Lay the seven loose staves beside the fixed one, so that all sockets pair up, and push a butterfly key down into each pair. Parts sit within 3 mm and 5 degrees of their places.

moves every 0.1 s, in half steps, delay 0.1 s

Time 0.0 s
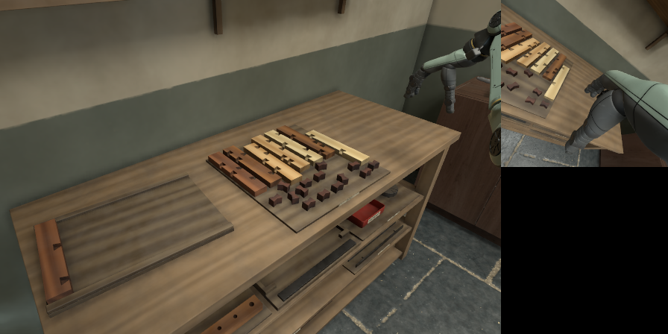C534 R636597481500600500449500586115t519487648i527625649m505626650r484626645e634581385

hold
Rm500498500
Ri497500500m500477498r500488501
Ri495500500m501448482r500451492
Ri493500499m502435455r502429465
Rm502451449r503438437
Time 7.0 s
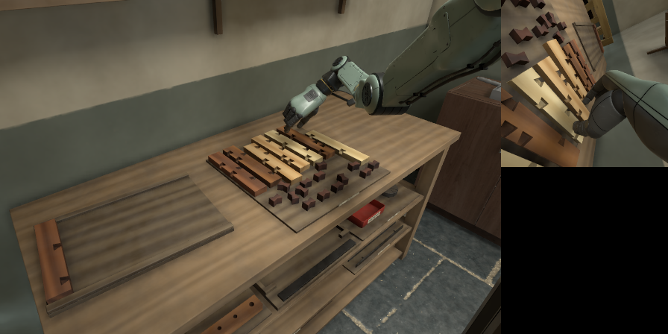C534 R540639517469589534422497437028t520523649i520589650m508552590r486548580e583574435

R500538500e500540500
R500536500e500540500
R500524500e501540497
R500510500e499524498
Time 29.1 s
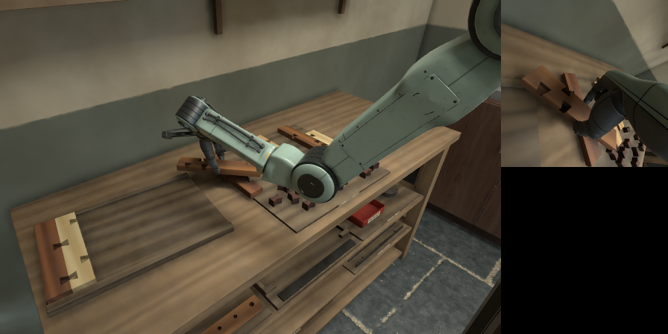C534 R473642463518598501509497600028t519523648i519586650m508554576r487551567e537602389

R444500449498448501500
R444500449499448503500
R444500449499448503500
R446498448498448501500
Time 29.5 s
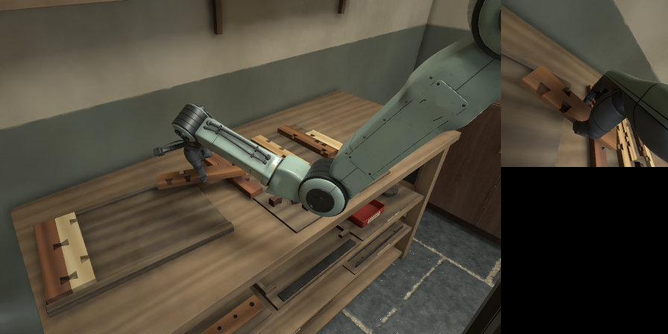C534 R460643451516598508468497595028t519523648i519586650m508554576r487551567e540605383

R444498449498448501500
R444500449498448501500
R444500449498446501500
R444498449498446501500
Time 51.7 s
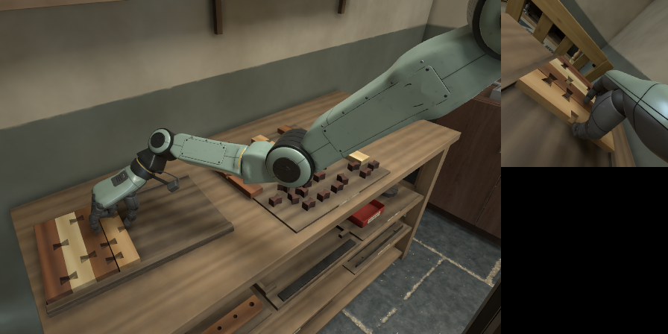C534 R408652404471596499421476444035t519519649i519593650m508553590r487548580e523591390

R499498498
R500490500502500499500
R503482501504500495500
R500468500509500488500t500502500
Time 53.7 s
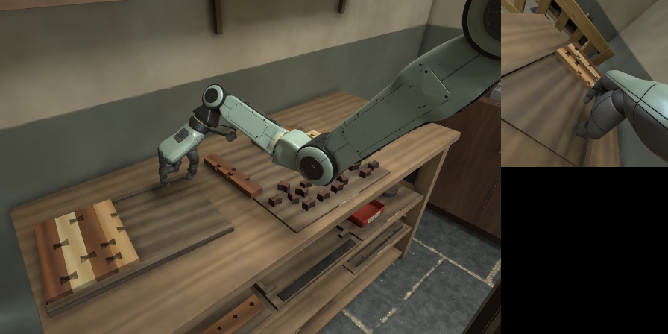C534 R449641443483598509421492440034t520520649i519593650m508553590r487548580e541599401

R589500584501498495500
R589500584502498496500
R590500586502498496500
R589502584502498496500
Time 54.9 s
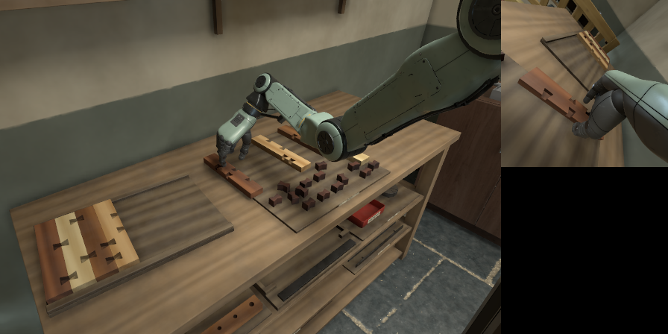C534 R485647477487598511422497437034t520520649i519593650m508553590r487548580e554595418

hold
hold
hold
hold
R488508491
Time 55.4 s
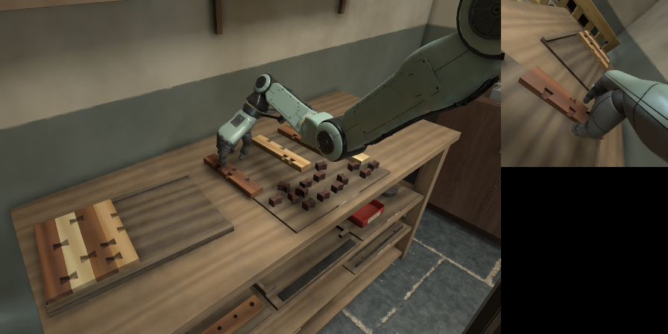C534 R485648477487598512422497437034t520520649i519593650m508553590r487548580e554595418

R475514482500498500500
R480520486
R491522496
R500528500
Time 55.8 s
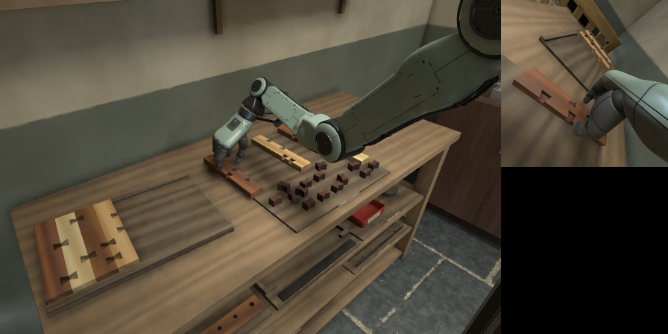C534 R481651475487599511423497437034t520520649i519593650m508553590r487548580e553595417

R500528500
R500518500
hold
hold
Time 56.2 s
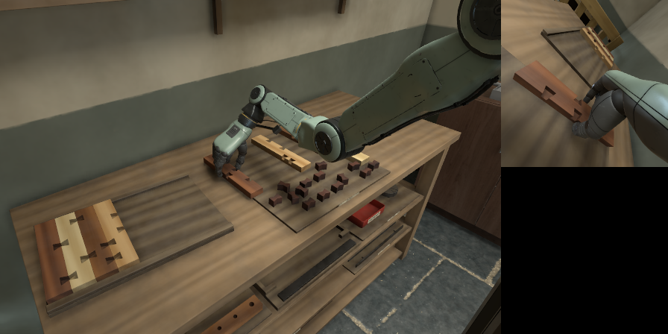C534 R481656474487599511423497437034t520520649i519593650m508553590r487548580e553594418

Rt500502500i500498500
Rt500505500i500495500
hold
Rt500505500i500495500
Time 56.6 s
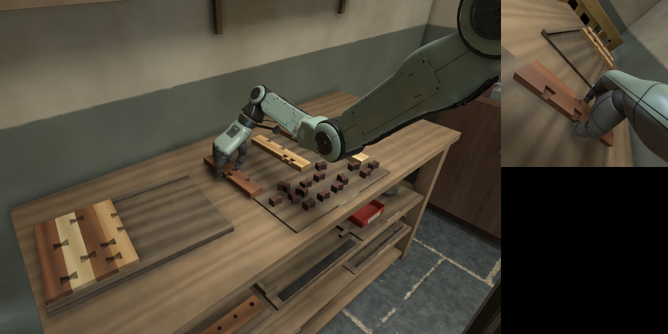C534 R481656475487598511423497437032t520521649i520591650m508553590r487548580e553594417

Rt500504499i501495499
Rt501517497i502483497m500500497r500500497
Rt502529493i504472493m500499496r500500496
Rt503533491i505469491
R500498500t503534490i505468490m500500496r500500496
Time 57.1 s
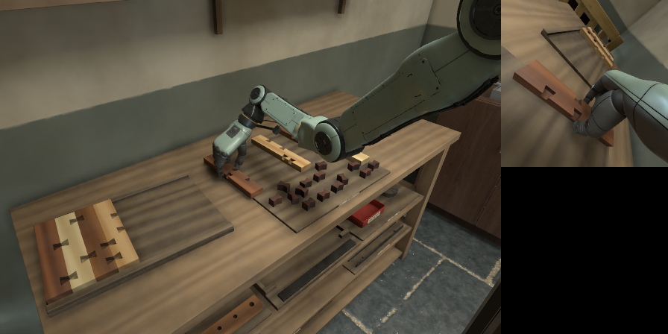C534 R481656475487598511423497437026t520524649i520587650m508552587r487548577e553594417

R500490500498500497500m500500496
R498478501494500494500m500500496r500500497
R498466501495500496500m500500496r500501497
R500460500
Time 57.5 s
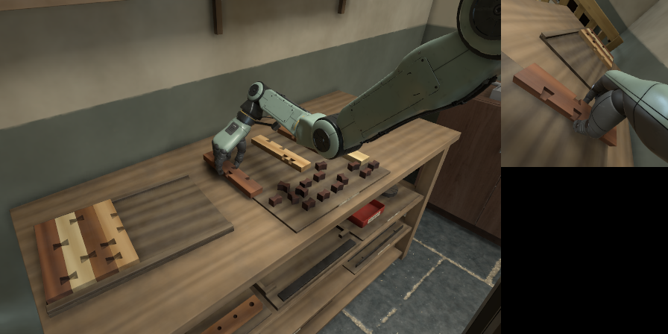C534 R481653475489599509423497437026t520525649i520587650m508552582r487549573e552593419

R502466499m500500496r500501497
R500476500
R500486500m500501497r500501497
hold
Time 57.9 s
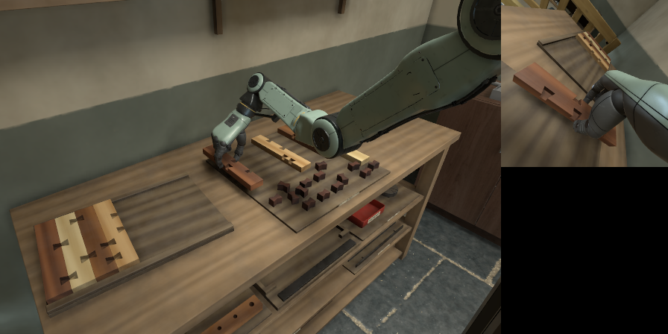C534 R481647475490599509423498437026t520525649i520587650m508552578r487550570e551593419

hold
Rm500501499r500501499
hold
hold
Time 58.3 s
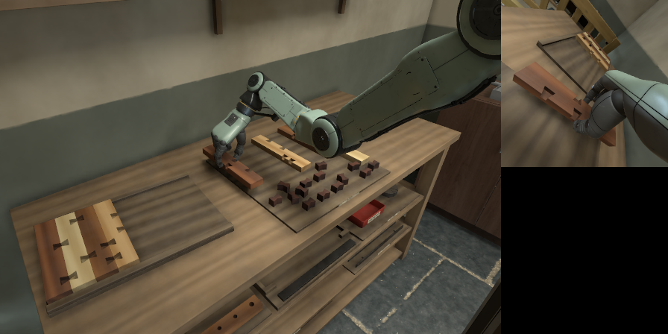C534 R481646475490599509423498437026t520525649i520587650m508554576r487551568e551593419

R482484481
R458472460
R434480435499502498500
R416494417499504498500
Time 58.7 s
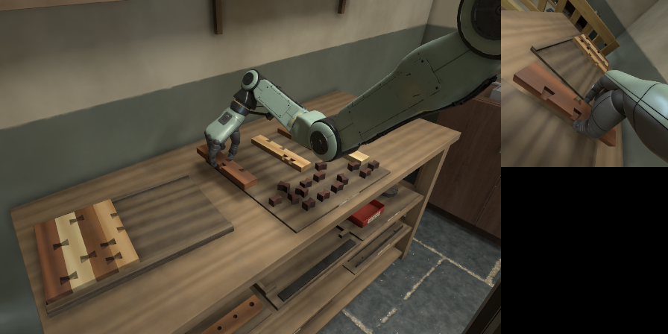C534 R475643469490599509422498437027t520525649i520587650m508554576r487551567e550594417

R409500412500504500500
R409498412498504501500
R410498411498504501500
R410498411498504501500
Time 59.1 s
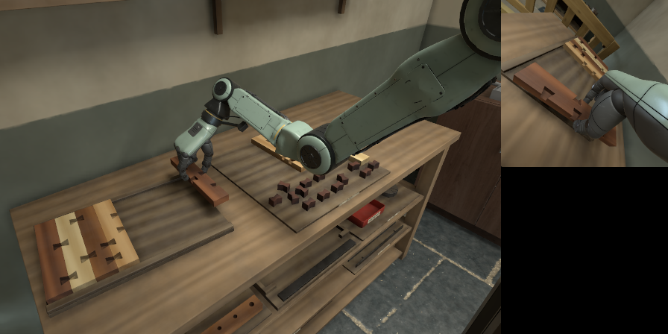C534 R455643449491599508420498440026t520525649i520587650m508554576r487551567e542596407

R408498411498504501500
R406496412500504500500
R410498414500504500500
R417500419499504503500
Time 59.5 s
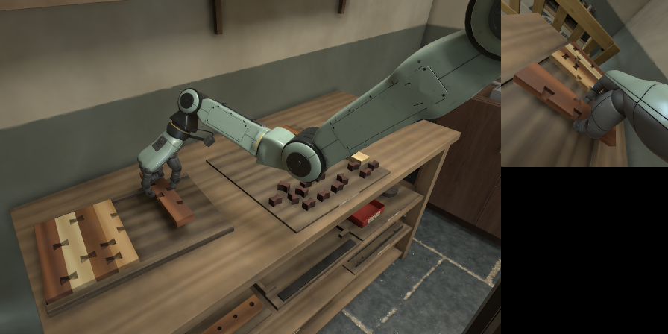C534 R434643429493599508418499442026t520525649i520587650m508554576r487551567e532594399

R445510446499502503500
R474518476
R489518493
R494514494
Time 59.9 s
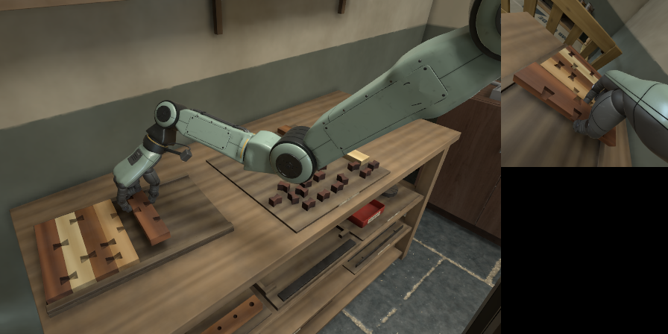C534 R423646419492599508418498443026t520525649i520587650m508554576r487551567e525591394

R495510496
R498504497
R499500498
R500500500
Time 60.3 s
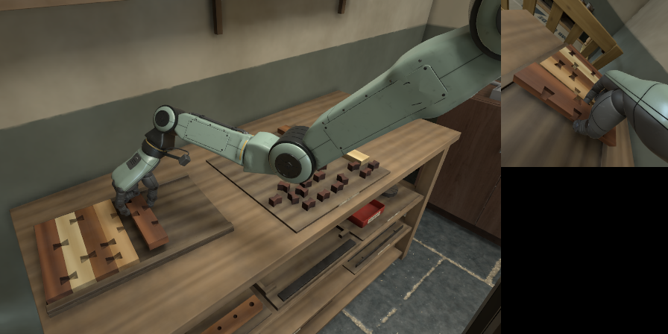C534 R422648418492599508418498443026t520525649i520587650m508554576r487551567e525591394

hold
hold
hold
R501506497504502502500
R501516497508502505500
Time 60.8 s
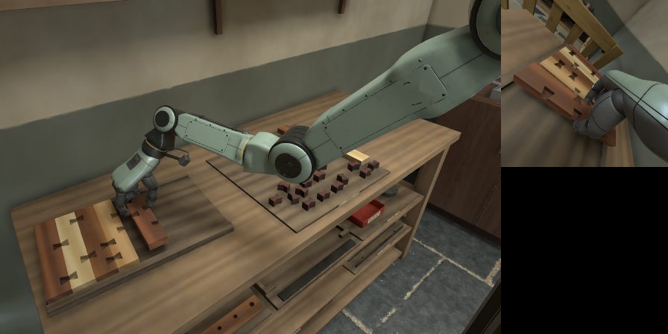C534 R422648418492599508418498443026t520525649i520587650m508554576r487551567e525591394

R502520499
R500516500
R501512497
R502506496
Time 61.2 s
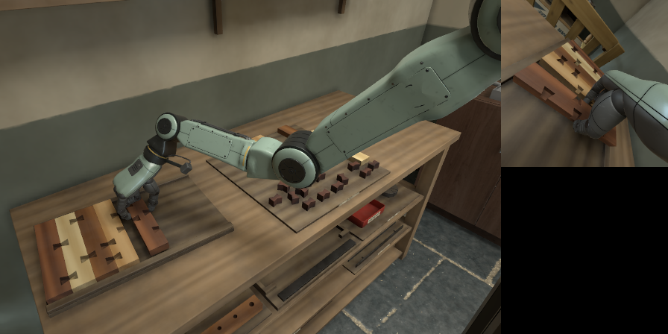C534 R422652418490599511417498444026t520525649i520587650m508554576r487551567e526593392

R504502495
R502500496497500499500
R502504499496500498500
R499506503495500496500
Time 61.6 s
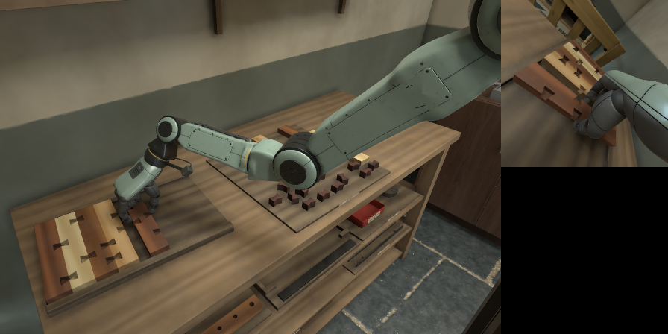C534 R423654417490599511417498444026t520525649i520587650m508554576r487551567e527594392

R499506503
R498504501497500499500t502525494i503475494
R498502501t501509499i501491499
Rt500499500i500501500
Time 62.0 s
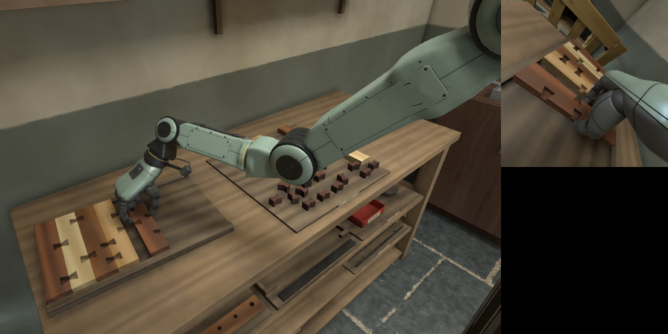C534 R423655417492599508417498444027t520525649i520587650m508554576r487551567e525592393

hold
Ri500501500
Rt500500499
Rt500498500i500502500
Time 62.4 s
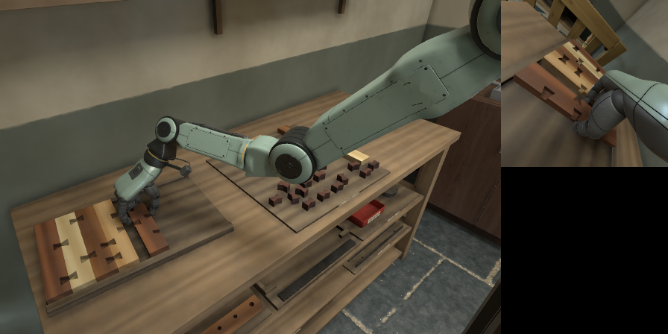C534 R422655417492599508417497444030t520523649i519590650m508554576r487551567e525591394

Rt500495500i501504500m500499504r500499503
Ri501505500m500499507r500498507
Rt500498500i500503500m500500507r500497508
R500498500498500501500i499500500m500500507r500498508
R503492501494500510500i499498500m499500506r500499505
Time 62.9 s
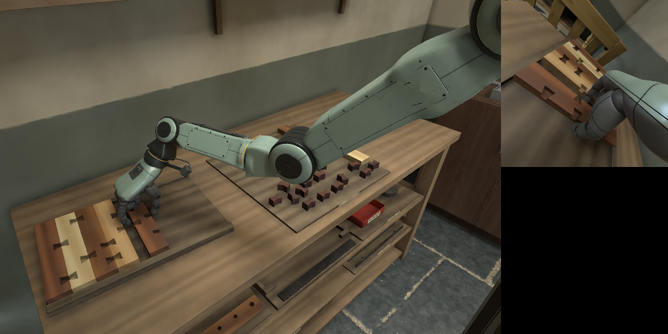C534 R422656417492599508417497444036t520518649i520594650m508553582r487549574e525591394

R505486504488500519500m499499506r500500504
R506486503484500524500
R503490501484500524500
R491496493490500515500
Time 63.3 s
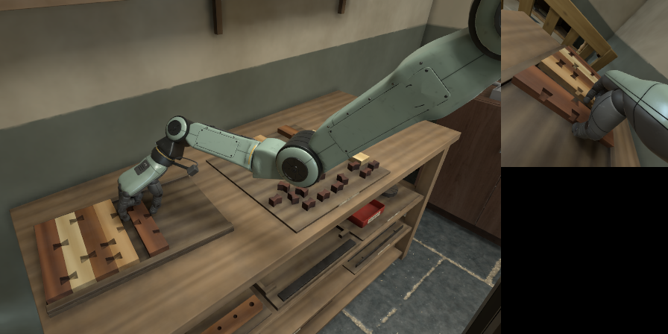C534 R423653417480598500418483445035t520519648i519593650m508552589r487548579e530595394

R480498486496500505500
R475500485
R476500484t499502500
R483500487
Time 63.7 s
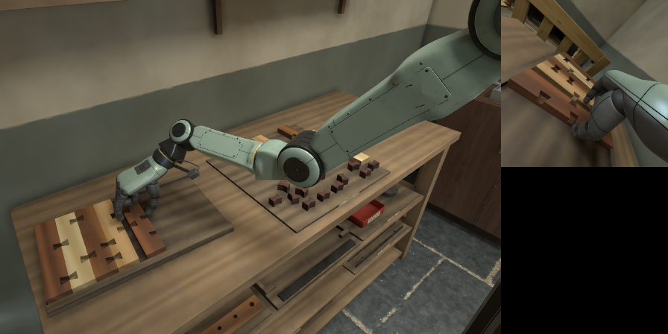C534 R419652415473596495420475446036t520518649i519593650m507552589r487548580e529594395

R490500494
R496500498t500503500
R499498498
R502490499501500497500
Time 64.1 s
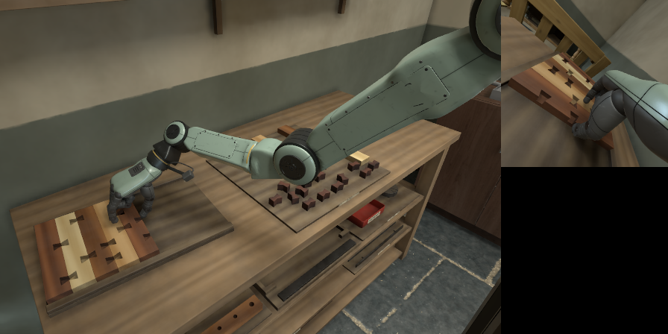C534 R417652413474596495420475446035t519518649i519593650m507552589r487548580e527593394

R503480501503500494500t500504500
R500468500509500488500
R496460498511500484500t500501500
R496472498t500499500
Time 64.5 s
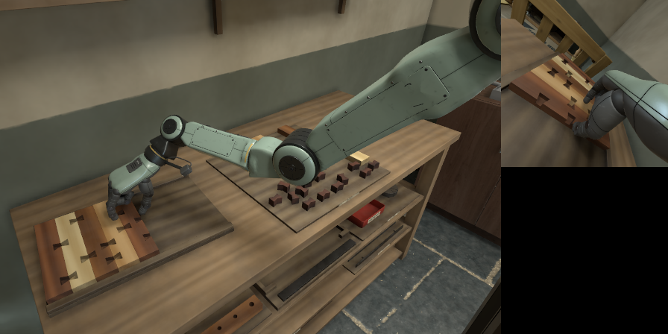C534 R417648413478598499419481445032t519521649i519593650m507552589r487548580e526592394

R498490501502500496500t500498500
hold
R500500500
hold
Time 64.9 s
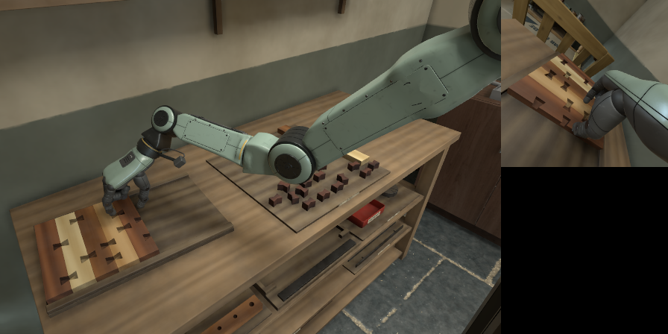C534 R417644413483599502418487445033t519520649i519593650m507552589r487548580e524591393

hold
R516488511500512500500
R534478526500526500500
R551484539499538498500
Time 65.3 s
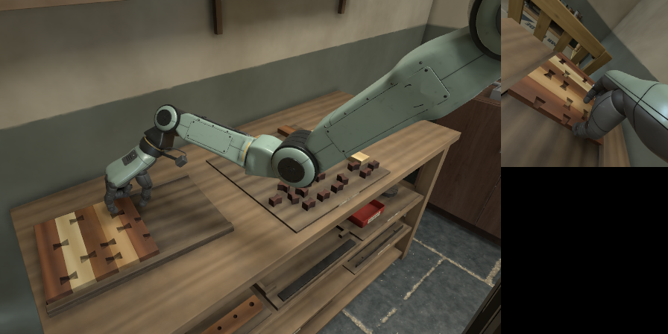C534 R419643415483599503414487450034t519520649i519593650m507552589r487548580e526593393

R562494549499548498500
R565502555499552498500
R565502555498554497500
R567500554500554496500
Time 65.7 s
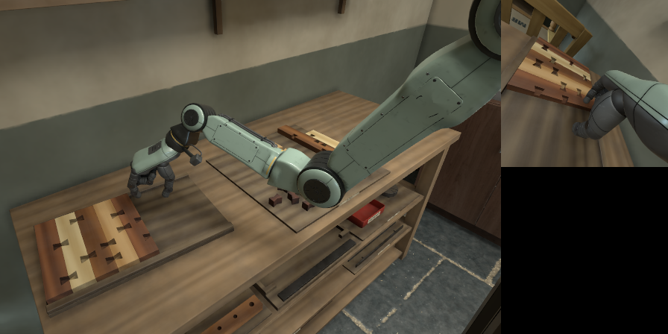C534 R433642426487599507402488485034t519520649i519593650m507552589r487548580e540603388

R567500554501552497500
R565502555499554498500
R565502555498554497500
R565502555498552497500
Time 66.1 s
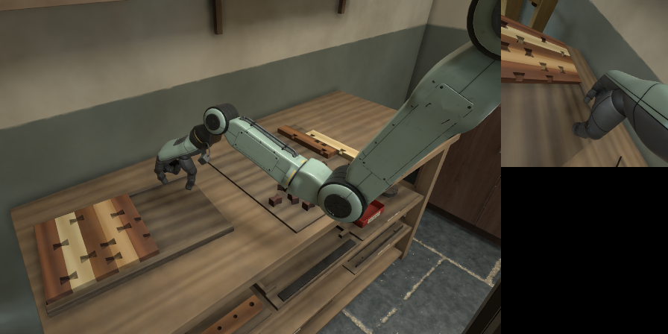C534 R448642438492599510404489526034t519520649i519593650m507552589r487548580e551610384

R566502556501552497500
R566500556501554497500
R567500554499554498500
R566500556499554498500
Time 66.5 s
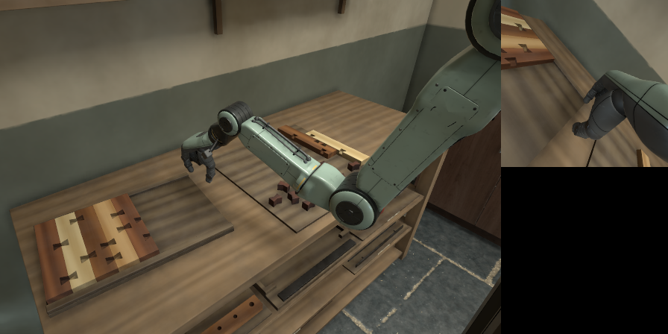C534 R463642451497599511422491562034t519520649i519593650m507552589r487548580e557612381

R566502556498554497500
R566502556498554497500
R566500556499552498500
R565500555499552498500
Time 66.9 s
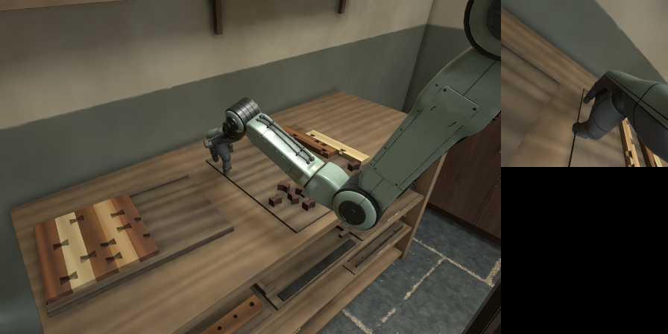C534 R478642463501600509454493588034t519520649i519593650m507552589r487548580e559613382

R566502556499554498500
R566502556497554499500
R566500556497554499500
R567500558499554498500
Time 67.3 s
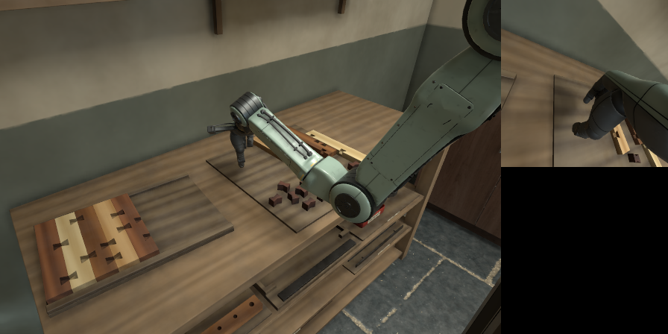C534 R493642475504600506493495600034t519520649i519593650m507552589r487548580e558612386

R567500558500554500500
R566500556500552500500
R566500556498552501500
R566500556498554501500
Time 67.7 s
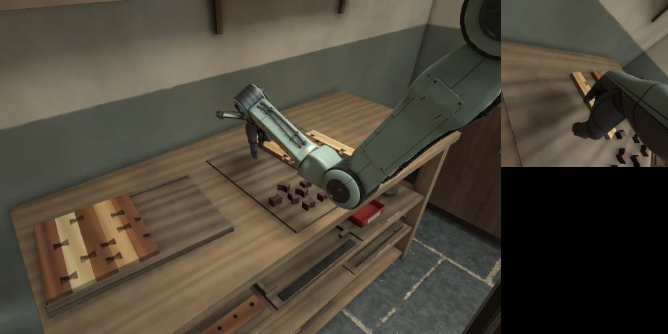C534 R508642488504600503534496594034t519520649i519593650m507552589r487548580e556608393

R566500556500554500500
R565500555500552500500
R562502549500548500500
R541512534500532500500
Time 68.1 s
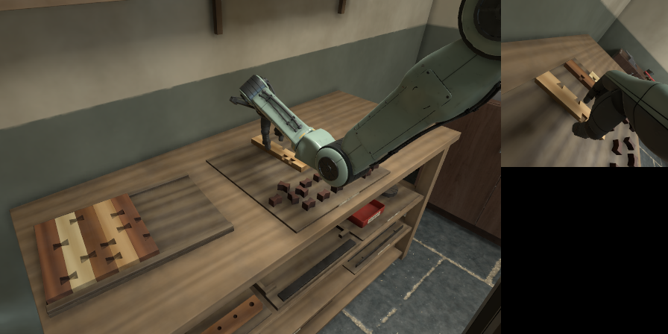C534 R523642500503600501569497573034t519520649i519593650m507552589r487548580e553603404

R519522517500514500500
R509522507499506498500
R506518503501506497500
R505512504502504499500
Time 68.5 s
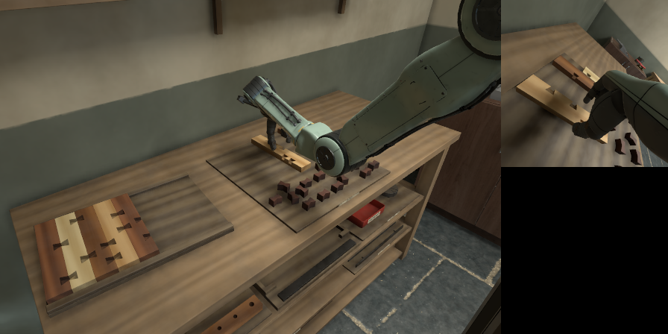C534 R528646503504600499577497563034t519520649i519593650m507552589r487548580e553599410

R502508503
hold
hold
hold
hold
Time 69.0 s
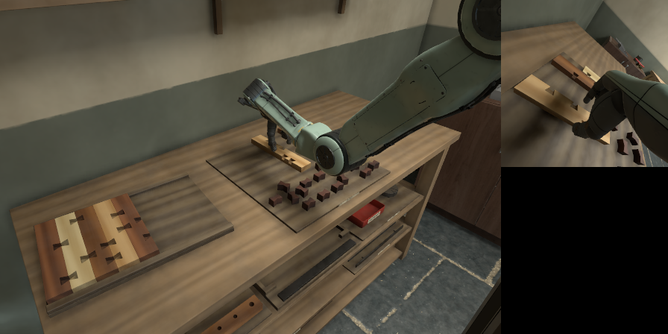C534 R528648504504600500578497562034t519520649i519593650m507552589r487548580e552599410

hold
R504512502500498500500
R508520505500496500500
R506520503
R501518502
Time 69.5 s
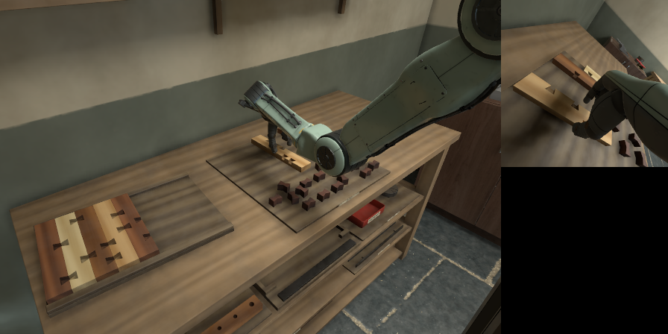C534 R529650505504600500577497564034t519520649i519593650m507552589r487548580e553600410

R500524500
R499528498
R499518498
hold
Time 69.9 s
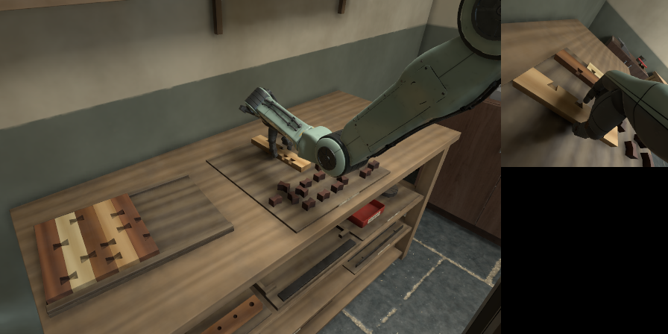C534 R529655505504600500577497564034t519520649i519593650m507552589r487548580e553600410

hold
Rt500502500i500498500
Rt500505500i500495500
hold
Rt500505500i500495500
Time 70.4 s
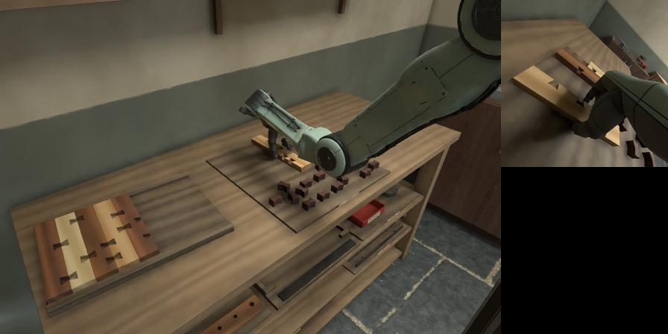C534 R529656505504600500577497564030t519522649i519590650m507552589r487548580e553600410

Rt500501500i500499500
Rt501512498i502487498m500500498r500500498
Rt502524494i503475494m501500496r500500496
Rt503533491i505467491
R500498500501500502500m500500496r500500496
R500490500503500505500t503533491i505467490m500500496r500500497
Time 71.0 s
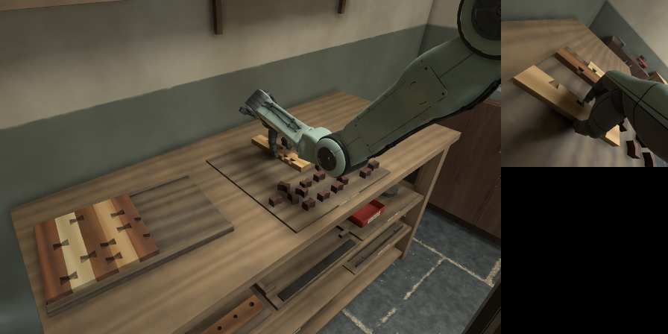C534 R529656505504600500577497564026t520525648i520588650m508552586r487548576e553600410

R502480499506500506500m500500496r500500497
R502468499m500500496r500501497
R502462499
R500466500m500500496r500501497
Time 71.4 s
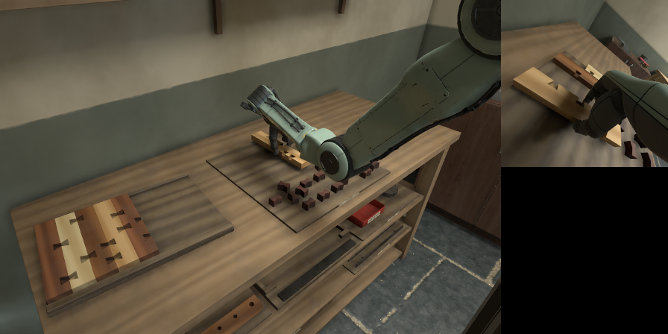C534 R529651505501600503577498564026t520525649i519587650m508552581r487549572e555601408

R500476500
R500486500m500501497r500501497
hold
hold
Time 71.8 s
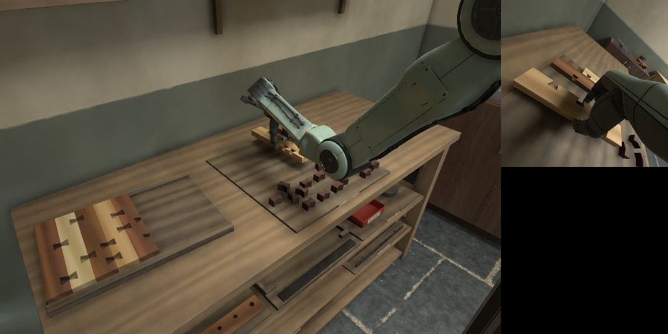C534 R529647505501600503577498564026t520525649i519587650m508553577r487550569e555601409

Rm500501499r500502499
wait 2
R487486489501488502500
R471474475501474502500
R457480463502462499500
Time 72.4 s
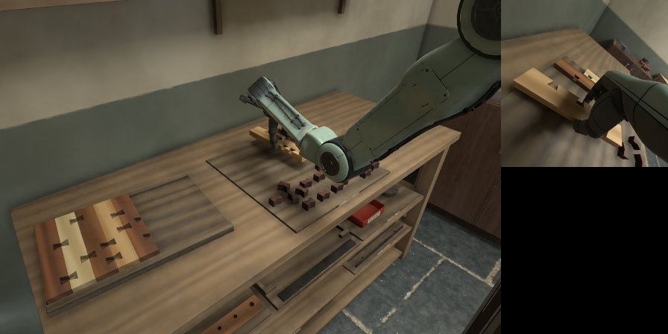C534 R527645503500600503573498569027t520525649i519587650m508554576r487552568e555602407

R446494455502452499500
R442500453500448500500
R445500454498448501500
R444500452499448503500
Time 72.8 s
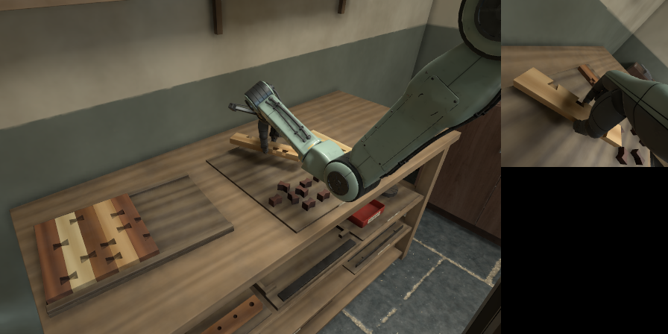C534 R515643493500600503543497590027t520525649i519587650m508554576r487552568e557607397

R442498453501446502500
R442498453500446500500
R442500453498448501500
R442500453499448503500
